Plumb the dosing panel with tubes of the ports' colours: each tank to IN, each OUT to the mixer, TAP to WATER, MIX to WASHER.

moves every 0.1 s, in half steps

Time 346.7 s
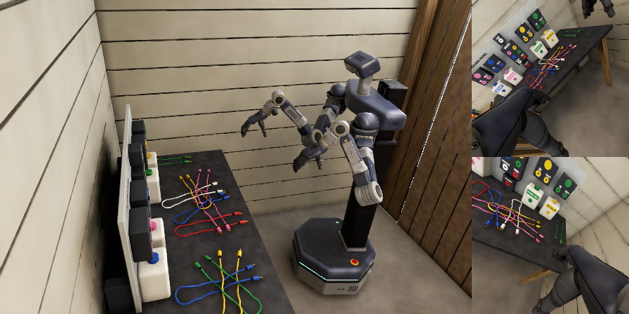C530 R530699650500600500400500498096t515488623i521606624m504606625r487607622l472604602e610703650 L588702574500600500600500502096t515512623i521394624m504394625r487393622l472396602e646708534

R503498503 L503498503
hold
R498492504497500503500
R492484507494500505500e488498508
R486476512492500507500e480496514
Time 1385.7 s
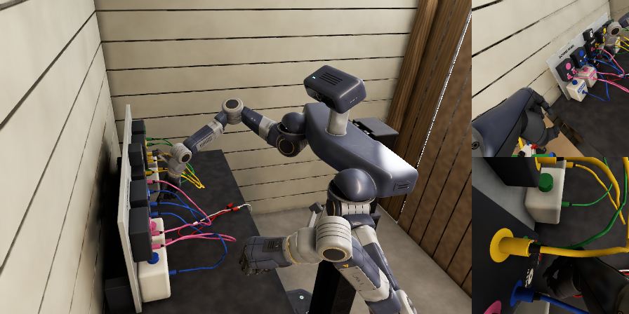C530 R424719530460566437498568573000t509544621i520546624m507544568r490542560l479541555e501639588 L514657389483596522595522479012t515472624i516434625m506456575r490460566l479461559e595673369

Ri500504501
hold
hold
hold
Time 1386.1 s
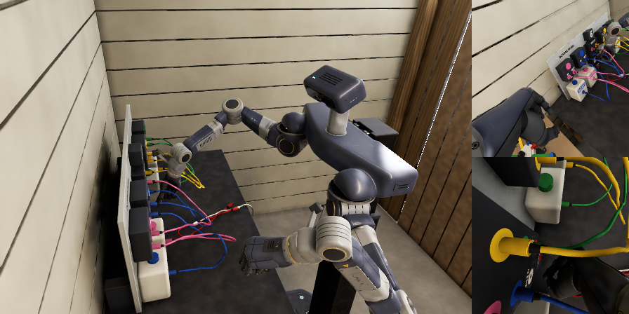C530 R424719530460566437498568573000t509543621i520545624m507544568r490542560l479541555e501639588 L514657389483596522595522479012t515472624i516434625m506456575r490460566l479461559e595673369

Ri501505502
hold
hold
Rt502499500
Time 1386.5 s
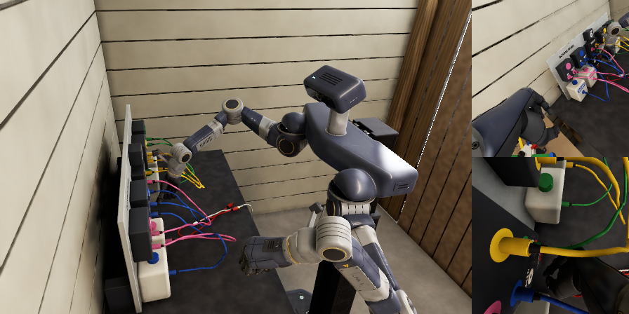C530 R424719530460566437498568573000t511542622i521550626m507544568r490542560l479541555e501639588 L514657389483596522595522479012t515472624i516434625m506456575r490460566l479461559e595673369

Rt501502499i500498499m500500501r500500501
Rt502507497i501493497m500500499r500500499l500500499
Rt502508497i501491496m500500497r500501498l500500498
Rt501503499i500497499
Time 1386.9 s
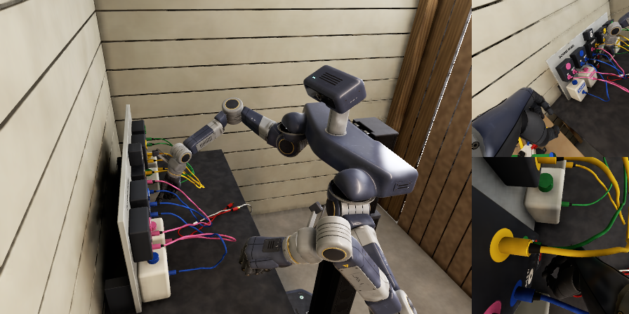C530 R424719530460566437498568573000t512546620i524546624m507544566r490542559l478541553e501639588 L514657389483596522595522479012t515472624i516434625m506456575r490460566l479461559e595673369

Rt501497501i498504501m500500497r500501497l500501498
Rt500490503i496509503m500500509r500498507l501498506
hold
Rt501493502
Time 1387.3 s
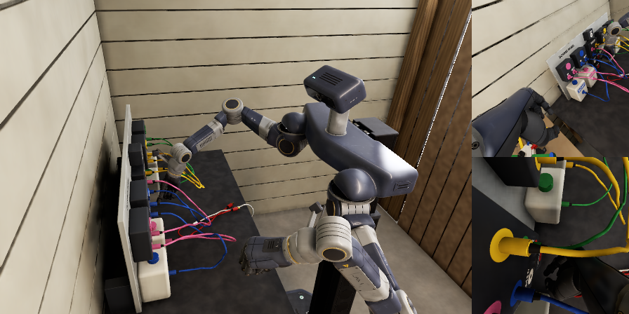C530 R424719530460566437498568573000t512537622i520554627m507543573r490540565l479539558e501639588 L514657389483596522595522479012t515472624i516434625m506456575r490460566l479461559e595673369

Rt501497501i499496499l500500502
Rr500500501
Rt502496500i499498499
Rt502502499i500495498m500500499r500500499l500501499
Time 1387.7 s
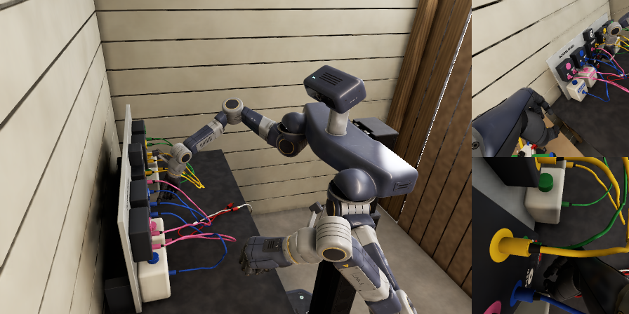C530 R424719530459566437498568573000t513535623i519549625m507544574r490540566l479539559e501639588 L514657389483596522595522479012t515472624i516434625m506456575r490460566l479461559e595673369

Rt502508497i500491496m500500497r500500497l501500498
Rt502512497i501490496l501500497
Rm500500497r500500497l501501497
Ri500493497m500500497r500500497l501500497
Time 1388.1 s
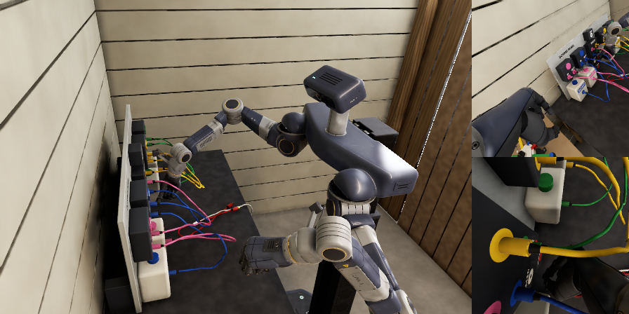C530 R424719530459566437498568573000t513537623i521544623m507544571r490540563l479539556e501639588 L514657389483596522595522479012t515472624i516434625m506456575r490460566l479461559e595673369

Rt503511497m500500497r500500497l500500498
Rt503511498i498492496m500500497r500500497l500500498
Ri499491496m500500497r500500497l500500498
Rt503512497i500490495m500500497l500501498
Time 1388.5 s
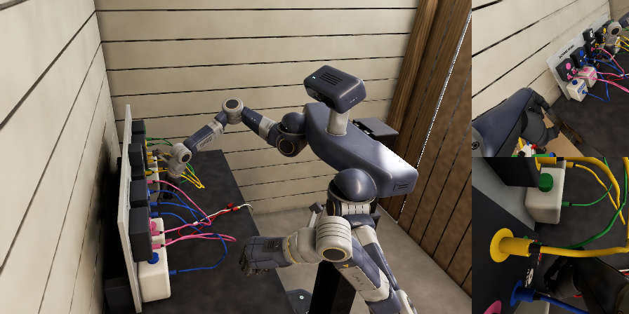C530 R424719530459566437498568573000t512538623i518547624m507544567r490540559l479539553e501639588 L514657389483596522595522479012t515472624i516434625m506456575r490460566l479461559e595673369

Ri502488495m500500497r500501498l500501498
Rt504512496m500500497r500501498
Ri502491496l500501499
Rt503502499i501500500m500501497r500501498l500501499
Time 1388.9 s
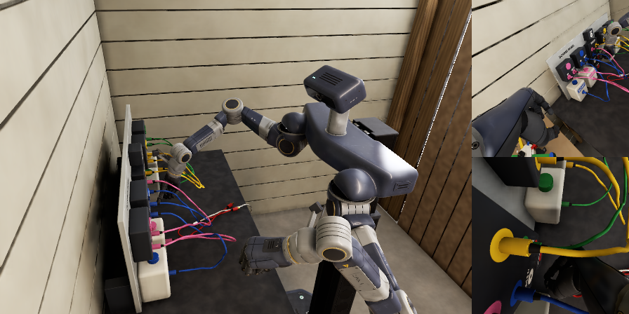C530 R424719530460566437498568573000t512539623i517547624m507544564r490541557l478541552e501639588 L514657389483596522595522479012t515472624i516434625m506456575r490460566l479461559e595673369

Ri501501500m500501500r499502500l500501500
Rm500500502r499501502l501500502
Rm500499504r500500503
Rl501499502
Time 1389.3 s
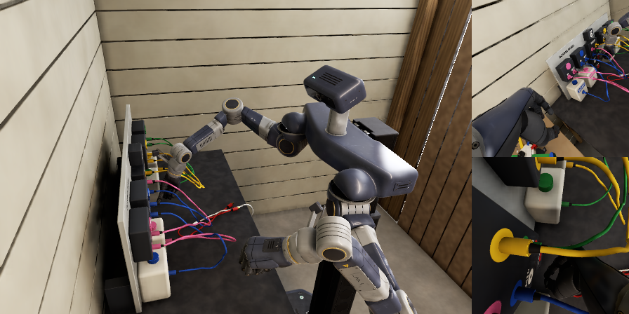C530 R424719530460566437498568573000t513539623i518549625m507544566r490542559l479541553e501639588 L514657389483596522595522479012t515472624i516434625m506456575r490460566l479461559e595673369

Rt502501500m500500502r500499502l500499502
Rm500500502
hold
hold
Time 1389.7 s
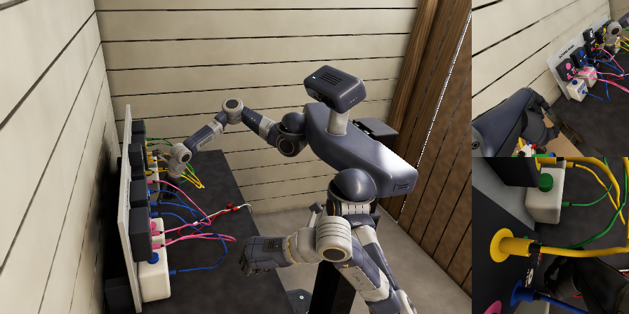C530 R424719530460566437498568573000t513538623i518549625m507544568r490541560l478540555e501639588 L514657389483596522595522479012t515472624i516434625m506456575r490460566l479461559e595673369

Rt502502500
hold
hold
hold
